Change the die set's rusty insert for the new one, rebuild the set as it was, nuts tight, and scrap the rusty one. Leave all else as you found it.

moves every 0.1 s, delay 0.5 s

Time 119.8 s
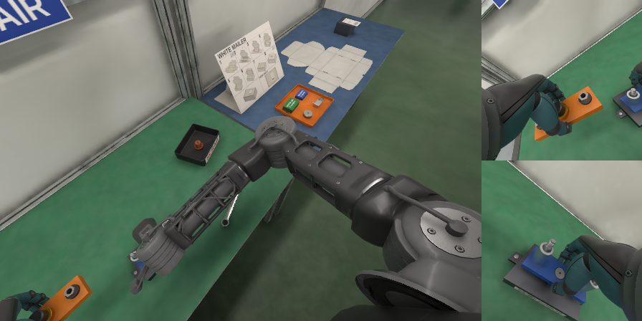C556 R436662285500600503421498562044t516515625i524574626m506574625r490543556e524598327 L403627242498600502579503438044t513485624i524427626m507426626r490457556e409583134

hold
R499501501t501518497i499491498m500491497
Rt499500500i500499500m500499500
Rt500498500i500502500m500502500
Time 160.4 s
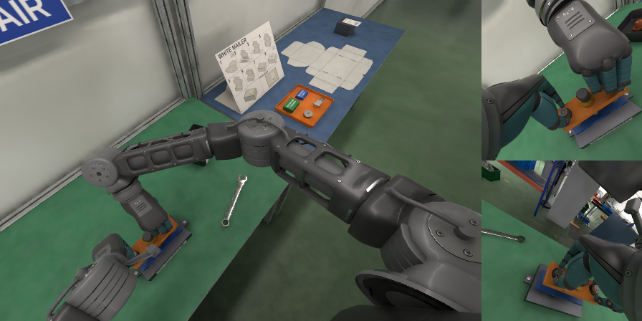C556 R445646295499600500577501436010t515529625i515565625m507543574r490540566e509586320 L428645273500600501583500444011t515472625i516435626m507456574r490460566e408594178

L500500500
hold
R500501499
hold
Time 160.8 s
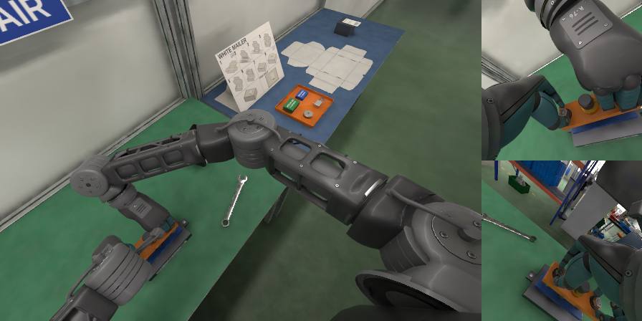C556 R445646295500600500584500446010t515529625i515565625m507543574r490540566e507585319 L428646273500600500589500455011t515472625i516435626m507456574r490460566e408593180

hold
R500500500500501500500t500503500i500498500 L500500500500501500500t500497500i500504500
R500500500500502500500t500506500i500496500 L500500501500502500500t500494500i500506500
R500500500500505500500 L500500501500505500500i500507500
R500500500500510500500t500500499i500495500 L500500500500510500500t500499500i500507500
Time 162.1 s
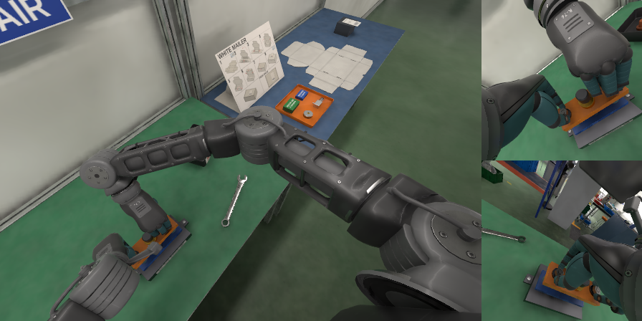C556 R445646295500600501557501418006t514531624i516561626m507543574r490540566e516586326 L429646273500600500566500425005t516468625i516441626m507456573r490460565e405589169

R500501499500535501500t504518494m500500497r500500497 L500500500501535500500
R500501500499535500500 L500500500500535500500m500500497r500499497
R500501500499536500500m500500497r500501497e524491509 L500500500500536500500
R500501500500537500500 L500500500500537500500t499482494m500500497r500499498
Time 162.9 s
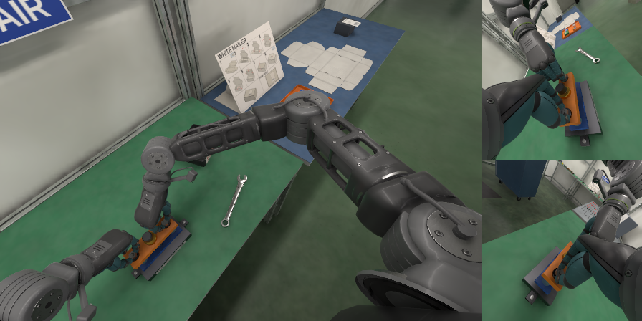C556 R445646295500600501445501417004t514533624i516560625m507544568r490540559e542585339 L429646273499600501454500411004t516468625i516441626m507456566r490459558e403578166

R499500500500544501500t505518494m499501499r500501499e505545489 L499500500500544500500
R499500501501549501500 L499500501500549500500
R499500501501553500500 L500501501499553501500
R499500501500553500500 L500501501499552501500e518496546
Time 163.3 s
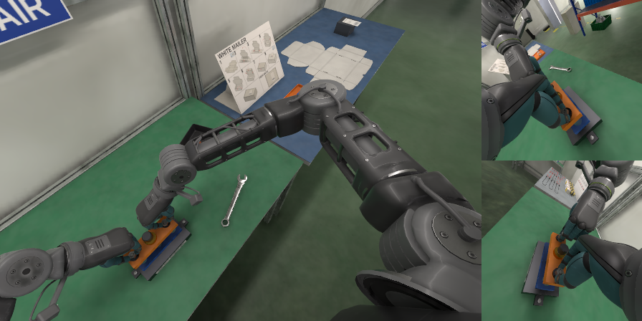C556 R445646295500600501410500457004t514533624i516560625m507544564r490542557e549585340 L429646273500600501415500448004t517468625i516441626m507455564r490458556e404582176

R500500501500544500500 L499500501499543501500t497482494m500500499r500499499
R500500501501531500500 L499500501499531501500
R499500501501516500500 L500500501499516501500
hold
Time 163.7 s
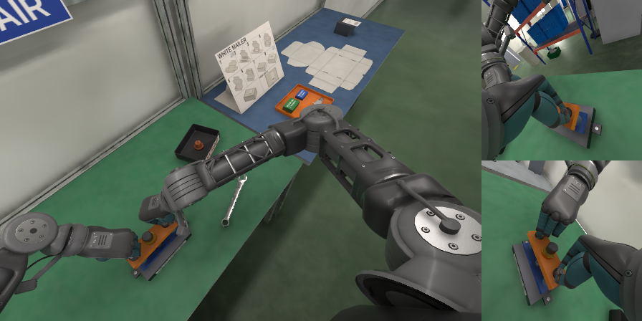C556 R445646295500600501402499520004t514533624i516560625m506545563r490543555e547599336 L429645273501600502401501510005t517467624i516441626m507455563r490458556e409583194

L500500501500501501500
hold
R499499501500499499500t504513496i502490496 L500500501500499501500t498488496i502513495
R499500501500495499500t501504499i500497499 L500500501500495501500t499496499i500504499
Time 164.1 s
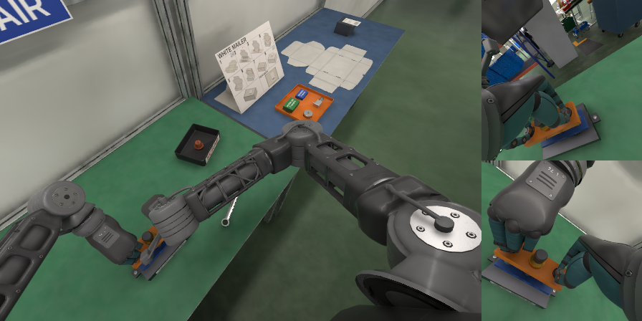C556 R445646295499600501427498568004t514533624i516560625m506545563r490543555e538605331 L429645273502600501420501561004t516467624i516441626m507455563r490457555e414582204

R499500501500488499500t500499500i500501500 L500501501500488501500t500501500i500499500
R500500500501476499500t500497500i500503500 L500501501500476501500t500503500i500497500
R500500500501464499500t500497500i500504500 L501501501499464500500t500505500i499495500e488502474
R500500501500454499500 L501501501499456500500
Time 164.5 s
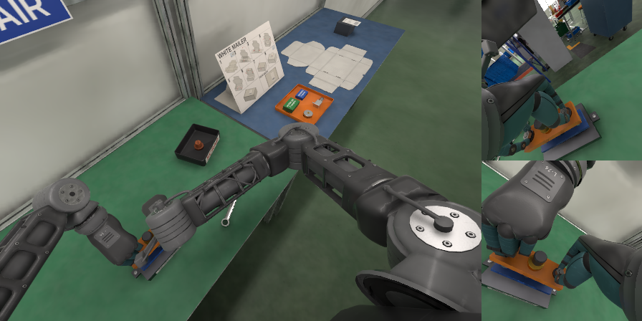C556 R445646295499600501428498569004t514533624i516560625m506545563r490543555e538605331 L429645273501600501421500561004t516467624i516441626m507455563r490457555e414582204

R500500500500449499500i500501500e523476514 L500500500500452500500t500502500
R501500500500451499500m500500502r500498504 L500500499500454500500m500500502r500501502
R500500500499455500500r500499505 L499500499500458499500t500499500m500501505r500502506
R499500501499457500500t501500500m500499507r500499505 L500500500500461499500m500503506r500503507e493497465
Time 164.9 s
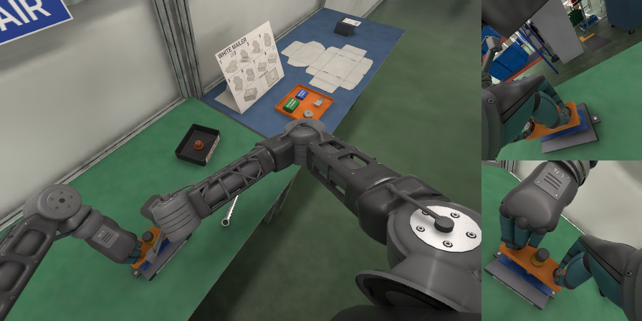C556 R445646295500600502410499543009t514530625i516563625m506545563r490543555e544602334 L429645273500600501406500533009t516470625i515437626m507455563r490457555e411583197

R499499501499459500500i500500501m500499504r500499505 L500500500500462500500m499501504r500502506
R500500500499459500500m500497505r500499505 L500499500500463500500r500501505
R500500500500460500500i499500500m500499504r500499504 L500500500501464500500t499500500m500500502e496483476
R500500500500462500500 L500500500501465500500m500500502
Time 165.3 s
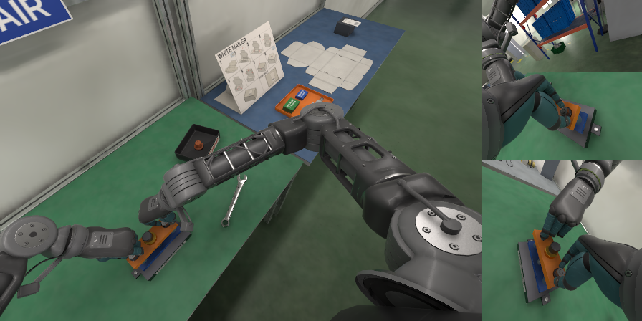C556 R445646295500600502403500475010t514529625i516564625m506545564r490542559e551594338 L429646273500600501405500469012t516472625i515435626m507455564r490458558e405583181

R499499500500463500500m500500502r500500501 L499500500500466500500m500500502r500500501
R500500500500464499500m500501502r500500501 L500500500500467499500m500500502
R501500500500465500500 L501500500500467499500m500500502e500501491
R500500500500465500500 L501500500500467500500m500500502e502520492
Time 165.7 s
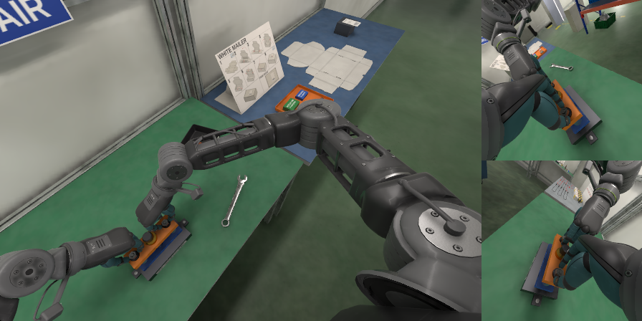C556 R445646295499600501433500425009t515529625i516565626m506542570r490541564e545593337 L429646273499600500435500424011t516472625i515434626m506457568r490460565e403579169

R500501500500462500500m500501502 L500501500500465500500m500500502e504534493
R500501499501455500500e460490482 L499500500500458500500m500500502e506542498
R500501499501448500500e455486478 L498500500500451500500
R500499500501444499500 L499499501501447501500i500501499m500499502
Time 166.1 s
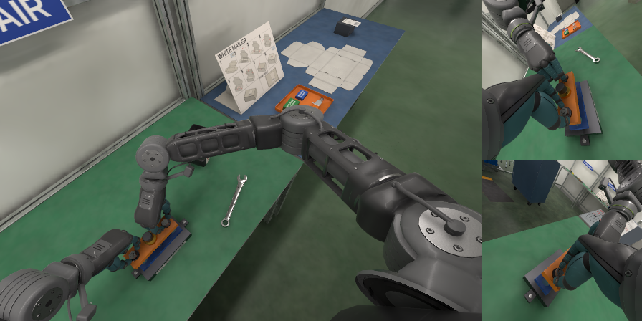C556 R445646295499600501480500402010t515529625i515565625m506543573r490540566e534594333 L429646273500600500477500403011t515472625i515434626m507457571r490460566e403575164

R500500500500446499500e462483475 L499499501501449501500
R500500500500457499500e471480481 L500500500500459501500
R500500501501470500500e483481489 L500500500499470500500
R500500501501484500500 L500500501499484500500
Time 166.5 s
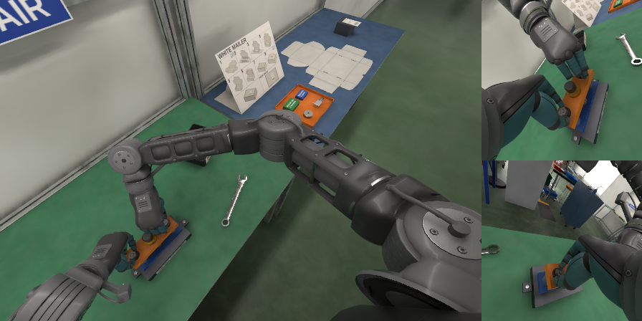C556 R445646295499600500543501409010t515529625i515565625m506543574r490540566e518591326 L429646273501600499536499407011t515472625i515434626m507457573r490460566e405589164

hold
L500501499
hold
hold
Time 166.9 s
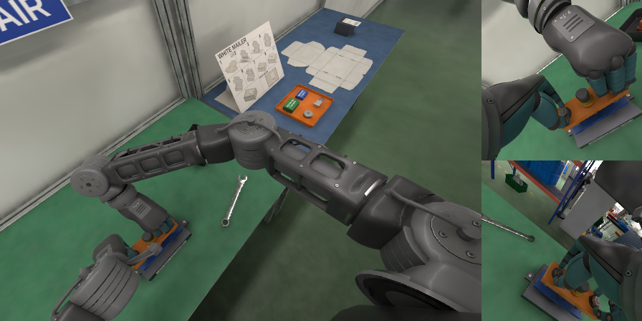C556 R445646295500600500588500452010t515529625i515565625m506544574r490540566e506584318 L429646273500600500583500444011t515472625i515435625m507456574r490460566e407595176

Rt500502500i500499500 Lt500498500
R500501500500501500500t500506500i501495500 L500500500500501500500t500494500i500504500
R500501500500502500500 L500500500500502500500
R500500500500505500500t500501500i500497500 L500500500500505500500t500497500i500504500
R501500500500510500500t501508498i501493498m500500499r500500499 L500500500500510500500t500500499i500505500
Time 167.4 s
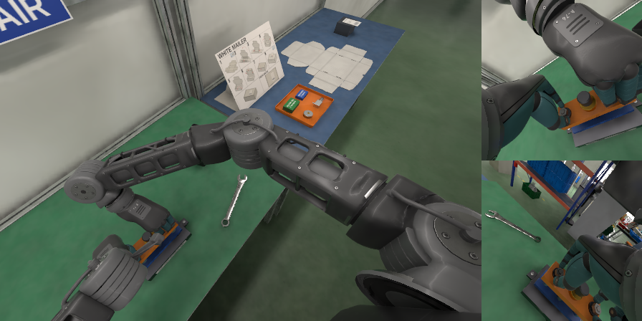C556 R445646295500600501590500456010t515529625i515565625m506544574r490540566e505583318 L429646273500600500585500447011t515472625i515435625m507456574r490460566e408595177

R501501500500521500500t501511496i501491497m500500497r500500497 L500500500500521500500
R500501500500533501500t501513496i501490497e519504516 L500501500500533500500i501505500
R500501500500543501500t502513496i502490497m500500497r500500497 L500501500500543500500t501491498i501505498m500500499
R500501499500549501500t503514496i502489496m500500497r500500497 L501501500500548500500t501484496i502511496m500500497r500500498e495483472
R500501499500547500500t503515496i502488496m500500497 L502501500500547499500t501479494i503516494r500500497e493470482
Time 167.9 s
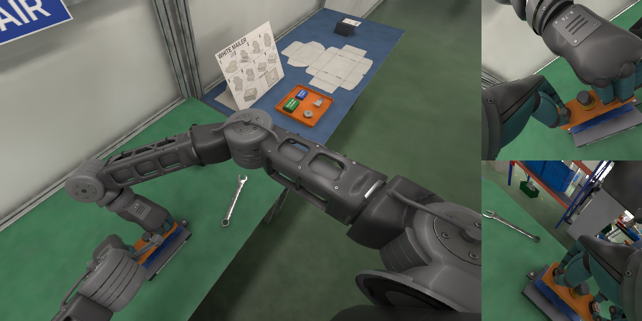C556 R445646295500600501588500452006t515531625i516562626m506544574r490540566e506584319 L429646273500600500582500443007t515469625i515438625m507456575r490460566e407595176

R500501500499543500500t504517495i501488496m500500497r500500497 L501501500500543499500i503516494m500500497e493461495
R500501500500539501500t504518494i501487496m500500497 L501501500500539499500m500500497r500500497e494458502
R501501500500536501500t504519493i502486495m500500497r500501497 L501501500501536499500m500500497r500500497e497466510
R500501500500534501500 L500501500500534500500m500500497
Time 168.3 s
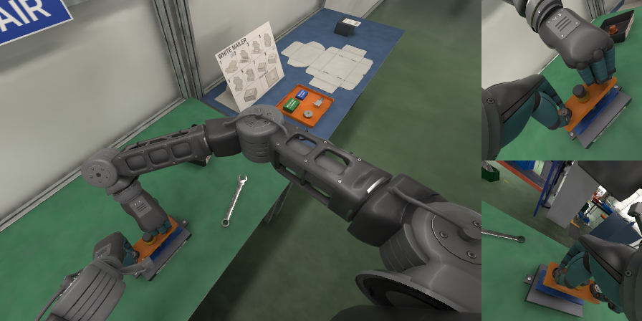C556 R445646295500600501553501415004t514533624i516560625m506544571r490540562e517586327 L429646273499600499544500410006t516469624i516441626m507456574r490460566e405590164

R500501500500533500500m500500497r500501498e526495511 L500501500500533500500m500500497r500500497
R500501500500535500500 L501501500500535500500
R500501500500539501500t506519494m500501498r500501499 L501501500500539500500t501482494m500500497r500499497
R500501500500541501500e524487509 L501501500499542500500
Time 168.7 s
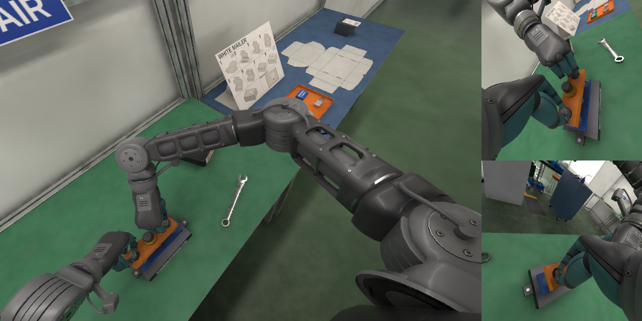C556 R445646295500600501494501400004t514533625i516559625m507544567r490540559e531587334 L429646273500600500485500401004t515468624i516441625m507456570r490460562e403574164

R500501500500539500500 L501501500499541500500m500500497
R500501500500537500500e513496503 L501501500499539500500r500499499e505508532
R501501499501538500500e512514500 L501501499499538500500
R501501499501540500500e511532496 L500501499499540500500m500499499r500499499
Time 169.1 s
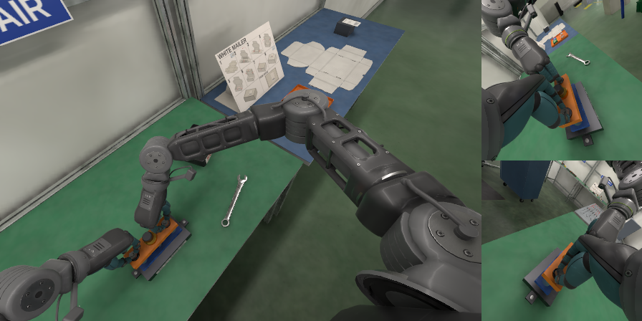C556 R445646295500600501446501416004t513533624i517559625m507544564r490542557e542585339 L429646273499600501439501420004t516468625i516441625m507456567r490460559e403578169

R500501500500543500500e505544490 L500501499499543500500
R500501501500548501500e496547485 L500501499499547501500
R500501501500553500500 L500501499500552501500
R500500501500548500500 L500501500499548501500e518496538
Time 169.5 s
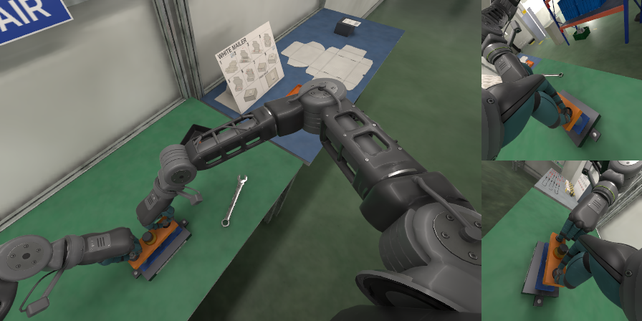C556 R445646295500600501410500457004t514533624i517559625m507545564r490542556e548583340 L429646273500600502406501466004t517468625i516441625m507456564r490459557e405581182

R500500501501537500500t507519494m500500499r500501499 L499501500499537501500
R500500500501523500500 L499500500499523501500
R499500500501511499500
L500501500499503502500
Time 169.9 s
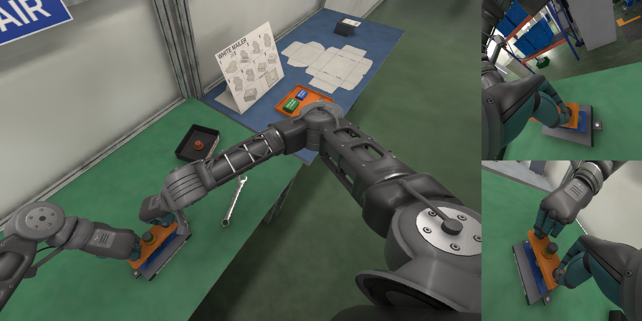C556 R445646295499600501402499519004t514533624i517559625m507545564r490542556e547600335 L429646273501600502404501528005t517467624i516441625m507455563r490458556e411581198

hold
R499500500500500500500t505518494 Lt499484495r500499500
R499500500500497500500t502509498i500493498 L499500500500497500500t499492498i501508498
R499500500500492500500t500499500i500501500 L499501500500492500500t500501500i500499500r500501500
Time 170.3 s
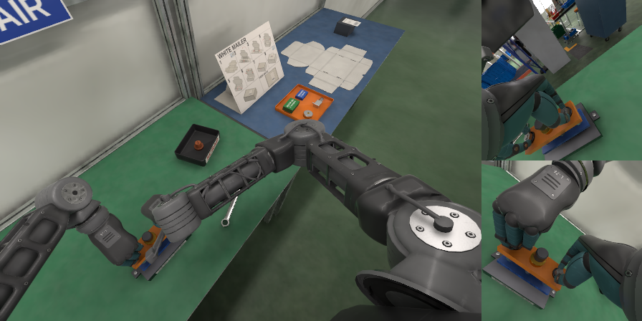C556 R445646295499600501421498561004t515533625i517560625m507545563r490543556e540604332 L429646273502600501427501568004t517467624i516440625m507455563r490458556e415580206

R499501500500481499500t500498500i500502500 L499501500500482501500t500502500i500498500r500501500
R500501500500469499500t500497500i500504500 L500501500500470501500t501504500i500496500e489502479
R501501500500459499500i500503500 L501501500500459500500
R501501500500452500500 L500500500500452500500e483501460
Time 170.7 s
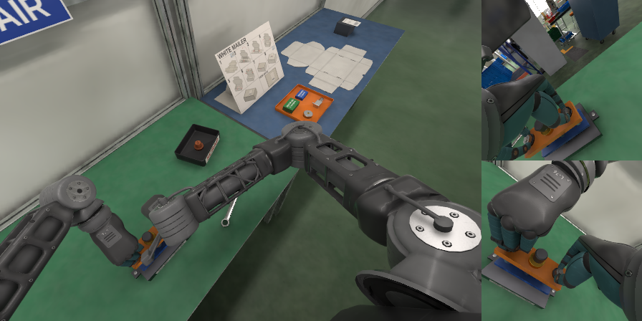C556 R445646295499600502421499562004t515533625i516559625m507545563r490543556e540604332 L429646273501600501427500568004t517467624i516440625m507455563r490457556e415580206

R500500500499451500500t500499500e513476511 L500500500500451500500
R500500500499454500500 L500499500500454499500
R500500501500457500500 L500500500501457499500m500501502r500500502
R500500500500458500500t500499500i500499500m500499503r500499502 L500501499501458500500t499500500i499500500m500501505r500501505
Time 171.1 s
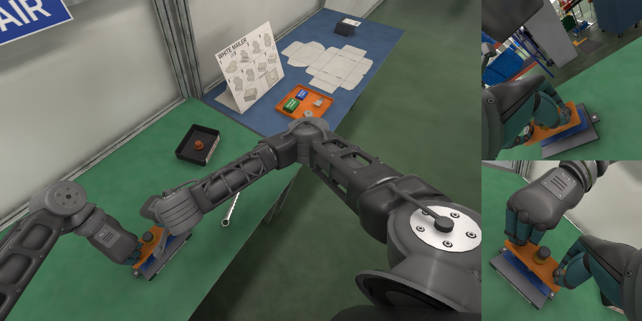C556 R445646295500600502405500533009t515530625i516563625m507545563r490543556e547600335 L429646273500600501409500541009t517470625i516437625m507455563r490458556e411581198

R500500499499458500500 L500500499500458500500m500502507r500501505e494491466
R499500500499459500500r500499502 L500499500500459499500m500500503r500501505e495480473
R500500500500463500500 L500499501501463499500m500500502
R500500500500466500500 L499500500501466500500t499500500m499500502r500500503
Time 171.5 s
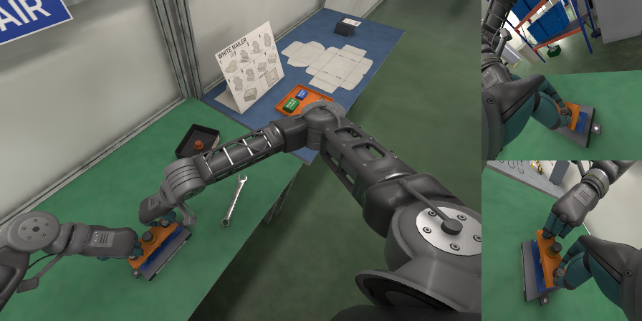C556 R445646295500600501406500466011t515529625i516564625m507545563r490543556e550593338 L429646273500600500403500474011t517472625i516436626m507455563r490458556e405581181

R501500500500467499500 L500501500500467500500r500500502e499478491
R500500500500468499500r500500501 L500500500500468500500m500500502e499485494
R499500500500468500500 L500500500500468499500m500500502r500500501
R500501500500469500500i499500500m500500502r500499503 L500501499500468499500m500500502
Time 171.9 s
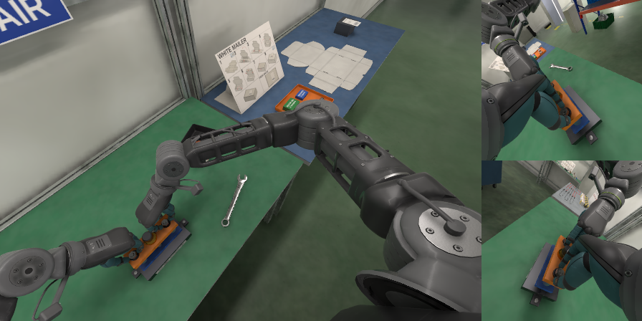C556 R445646295499600501441500420011t515528625i516564625m507544565r490542558e542593337 L429646273500600500435500424011t516472625i515436626m507456569r490459562e403575169

R501500500501465500500t500501499i499501500m500501504r500499504 L500500500500465500500m500500502r500500501
R500500500501458500500e464488484 L499500501500457500500e505558495
R499500500500452500500m500500502 L499500501500451500500
R500500500500449500500m500500502r500500501e461487476 L497501498500443500500t500499500
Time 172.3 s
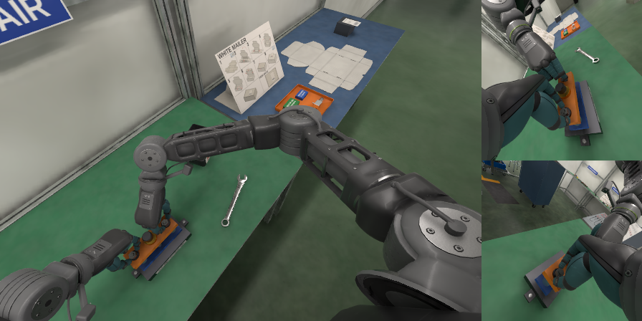C556 R445646295500600500484500401011t515528625i516563625m507544565r490542558e531594332 L429646273499600500476500403011t515472625i515436626m506457571r490460564e403570166

R500500499501451500500r500499501e466482478 L498499500501447501500
R500500500501461500500m500500502r500499502e474481484 L499499501500459501500
R500501501501474499500e484486489 L500500500500473501500
R501501501500487499500m499500502r500500502 L501501500499487500500e504508512
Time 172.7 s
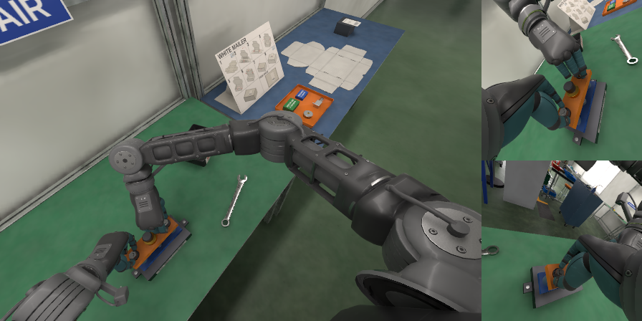C556 R445646295499600501539501408011t515529624i515565625m507545569r490541562e517591326 L429646273500600499527499404011t515472625i515436626m507457573r490460565e404584166

R500500499500496500500 L500501500499496500500m500500501
R500500500m500500502
L500500500
Rt500503500i500497500m500500502r500500501 Lt499496500i500505500r500500501
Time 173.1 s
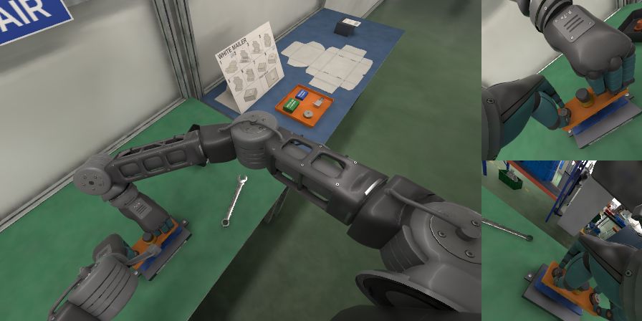C556 R445646295500600501586501448011t515529624i515565625m507544571r490540564e507584318 L428646273500600500582500443010t515471625i515435626m507457573r490460565e406590178

R500500500500501500500t500504500i500496500 L500500500500501500500t500494500i501506500
R500500500500502500500 L500500500500502500500t500497500i501506500
R500500500500503500500t500503499i500496499 L500501500500503500500t501494498i501505498
R500500500500504500500t500506498i501494498m500500498r500500498 L500501500500504500500t501490497i501509497m500500498r500500497
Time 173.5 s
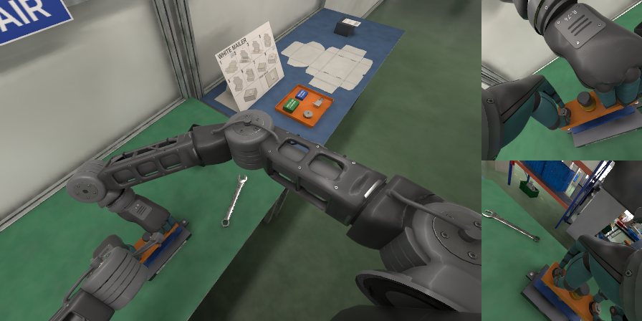C556 R445646295500600501589500455011t515529624i515565625m506544573r490540565e506584318 L428646273500600500586500449010t515471625i515436626m507457574r490460565e407592179

R500501500500508500500t500507498i501492498m500500497r500500497 L500501500500508500500t501489496i501509496m500500497
R500501500500513500500t500508498i501492498m500500497 L500500500500512500500t501486496i502511496m500500497r500500497
R500501500500523500500t501509498i501492498m500500497r500500497e513500511 L500500500500523500500t501485496i502512496m500500497r500500497
R500501500500535501500t502510498i501491497m500500497r500500497 L500500500500535500500t500485496i502513496m500500497r500500497
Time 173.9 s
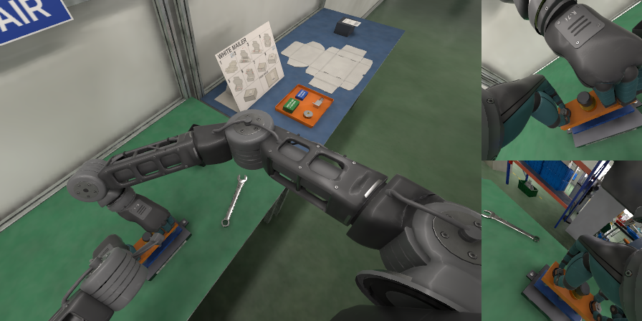C556 R445646295500600501588500452007t515531624i515562626m506544574r490540566e506584318 L429646273500600500585500447006t515469625i516440626m507457574r490460566e407591178

R500501500500544501500t503511497i501490497m500500497 L500501500500544500500t500484495i502514496m500500497r500500497e495485470
R500501500500548500500t504512497i502489497m500500497r500501497 L500501500500548500500t500482494i502515495m500500497r500500497
R499501500500546500500t504514496i502488496m500500497 L500501500500546499500t500481494i503516494m500500497e496476485
R500501500500541500500 L501502500500540499500m500500497r500499498e495465496
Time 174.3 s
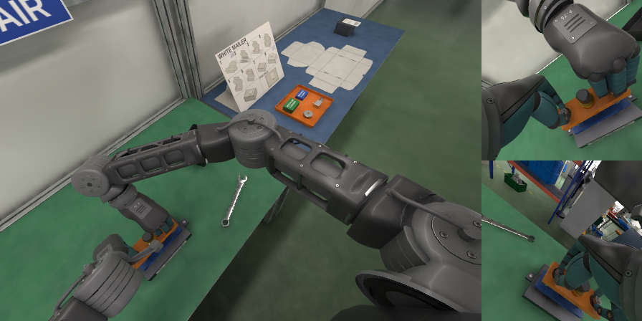C556 R445646295500600501577501436005t514532624i516560625m506544571r490540563e509585321 L429646273500600500572500431004t516468624i516441625m507457571r490459563e406590173

R500501500500537501500t504516495i502486495m500500497r500501498 L501502500500536499500e496461506
R500501500500535501500 L500501499500534499500m500499497r500499498
R500501501500533501500e527497512 L500501500500533500500e499493508
R500501500500532501500t504517495m500501498r500501498 L500501500500532500500
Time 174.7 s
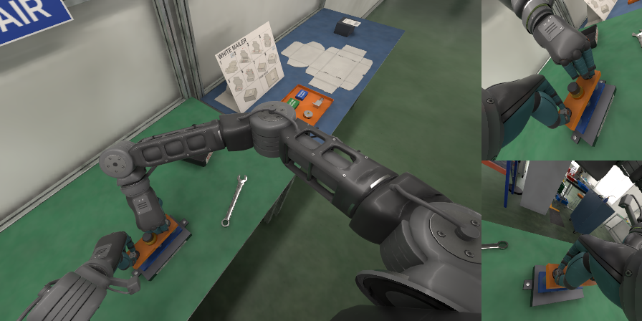C556 R445646295500600501522501403004t514532624i516559625m506544567r490541559e522587330 L429646273499600500516500401004t516468625i516442625m507457567r490459559e404583163

R500501501500534501500 L500501500499534500500m500499499r500499499
R500502501500537500500e524490509 L501501500499537500500
R500502501500539500500 L500501500499540500500
R500501500500539500500 L500501500499540500500
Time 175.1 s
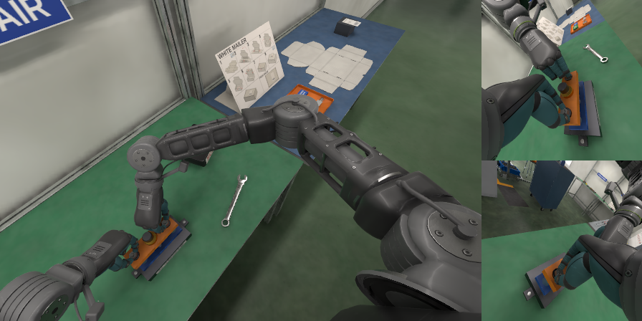C556 R445646295500600501472501404004t514532624i516559625m506544564r490542557e535587336 L429646273499600501466501406004t516468625i516442625m507456564r490458557e403572165

R500501500500538501500e514501503 L500501500499538500500e506509531
R500501500500537501500e512518499 L500501500499538500500
R500501500500540500500e509536494 L500501499499541500500
R500501501500545500500t506517494e503541490 L500501499499544500500
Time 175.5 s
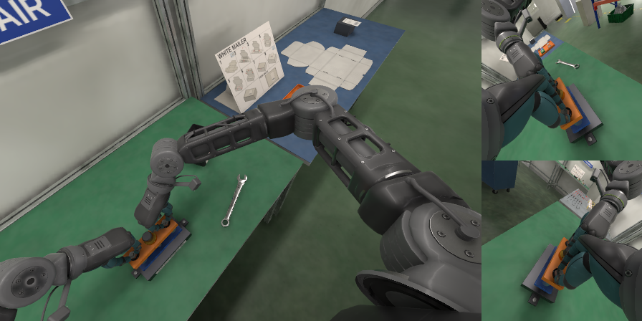C556 R445646295500600501428501431005t514532624i516559625m506545563r490543556e544583340 L429646273499600501424500435005t517468625i516441625m507455563r490457556e403578172

R500501501501549500500 L500501500500547501500
R500501501501551500500 L500501500500550501500t498482494e517496545
R500501501500546500500 L500500500499546501500
R500500500500537500500 L500500500499537501500
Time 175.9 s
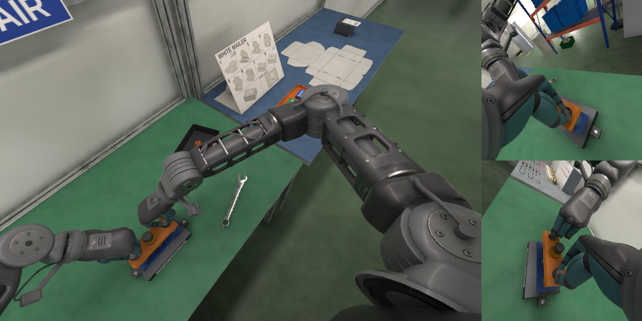C556 R445646295500600501402500479005t514533624i516559625m506545563r490543556e550589339 L429645273501600502401501486005t517468625i516441625m507455563r490457556e406581185

R500500500501523500500 L500500500499523501500
R499500500501510499500 L500500501499510501500
L500500501
hold
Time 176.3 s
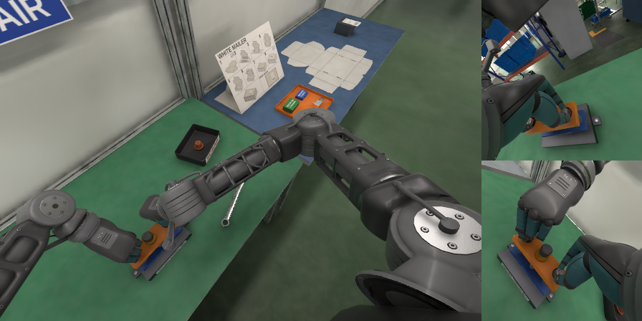C556 R445646295499600500411499546005t515532624i516559625m506545563r490543556e544600335 L429646273502600502414500551004t517467625i516441625m507455563r490457556e412581201

Ri502487495 Lt498483494
R500500500500497500500t502508498i501494498 L500500501500497501500t499492498i501508498
R500500500500492500500t500499500i500501500 L500500501500493501500t500501500i500499500
R500500500500482500500t500497500i500502500 L500501501500482501500t500503500i500498500e494501490
